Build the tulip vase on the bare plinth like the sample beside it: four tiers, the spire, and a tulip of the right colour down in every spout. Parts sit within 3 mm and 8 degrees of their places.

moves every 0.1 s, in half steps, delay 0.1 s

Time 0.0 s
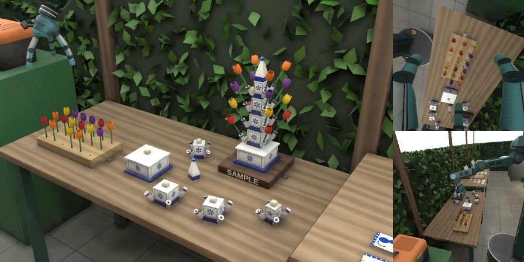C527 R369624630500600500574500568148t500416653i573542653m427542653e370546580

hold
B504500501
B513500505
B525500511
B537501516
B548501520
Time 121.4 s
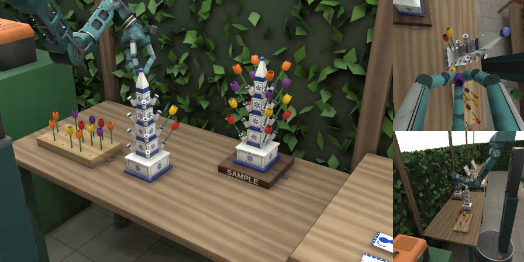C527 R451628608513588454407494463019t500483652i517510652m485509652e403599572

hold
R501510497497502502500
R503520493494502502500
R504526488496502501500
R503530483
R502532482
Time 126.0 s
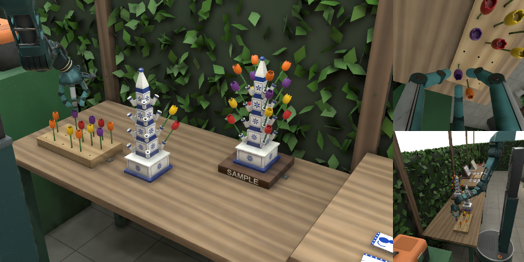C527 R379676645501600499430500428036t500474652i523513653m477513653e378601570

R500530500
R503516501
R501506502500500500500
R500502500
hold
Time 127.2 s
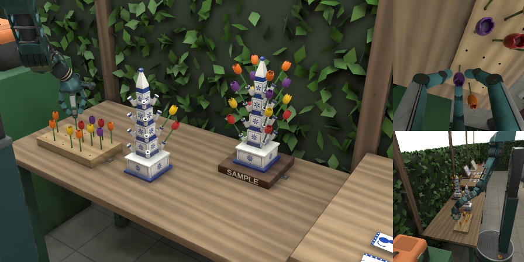C527 R378683645500600500431500428028t500477653i519511653m481511653e377600573

Rt500506500i495497500m505497500
Rt500506500i495497500m505497500
Rt500502498i497498498m503498498
Rt500505497i493496496m508496496
Rt500509495i489494493m512493493
Ri488493494
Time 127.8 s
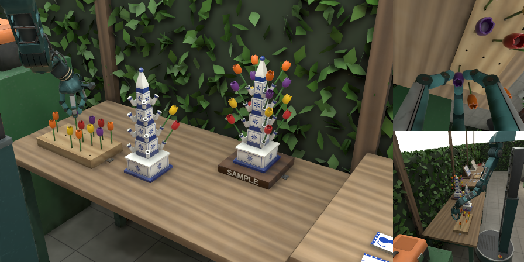C527 R378683645500600500431500428020t500482653i516509653m485509653e377600573

R500496500
R500488500
R500472500
R500452500
R510444500498502501500
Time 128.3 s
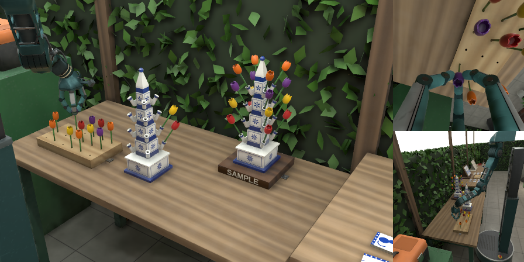C527 R378679645500600500431500428019t500482652i515509652m485509653e378600571

R529446500496506501500
R557450502494512502500
R586456502491518504500
R609462501487524506500
R620464496488526508500
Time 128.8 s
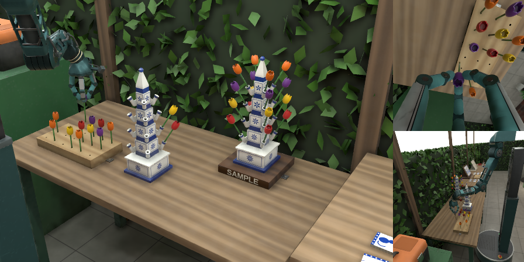C527 R392666645497600495424495435019t500482652i515509652m485509653e382601570

R622466487488524508500
R620464481490524510500
R620464474491524508500
R618464468491522508500
R615462463492520510500
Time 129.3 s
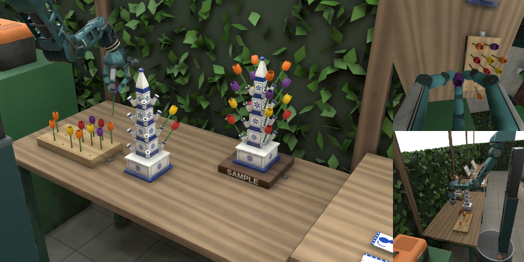C527 R424656640487598488412483455019t500482652i515509652m485509653e396597576

R612460455493520512500
R608458449495520511500
R605456441495518511500
R599454435498516511500
R595454430498514511500
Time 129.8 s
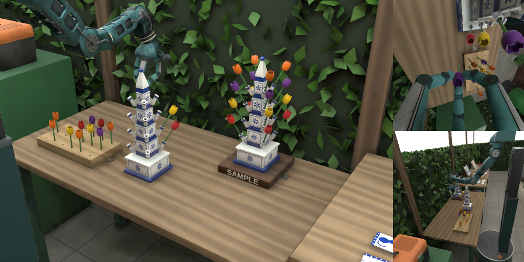C527 R453645627474595486408471473019t500482652i515509652m485509653e413593576

R591454424498514511500
R585454418498514511500
R579454413501512512500
R573456407501510512500
R561462408501510509500
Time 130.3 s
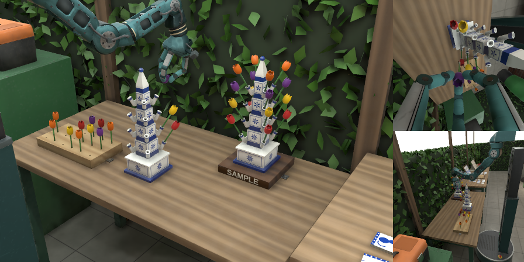C527 R475633605462592490409461484019t500482652i515509652m485509653e429588569

R549466416501508509500
R533478432502506506500
R518492449501504504500
R505504468499502503500
R498508487
